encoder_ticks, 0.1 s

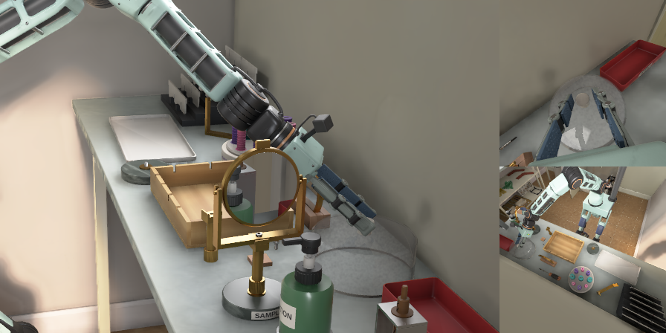R joints 5 53 -33 83 -77 -17 -85, 741 -342 107, 69 -33 -64, -42 -91 1, 45. Torso joints 300. Base. Camera 190 -1550 678, 26 90 -35, 96 -26 3
2101,2646,1670,2998,1171,1849,1083,45,300,0,0,2048

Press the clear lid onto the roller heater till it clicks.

2101,2646,1670,2998,1171,1849,1083,5,300,0,0,2048
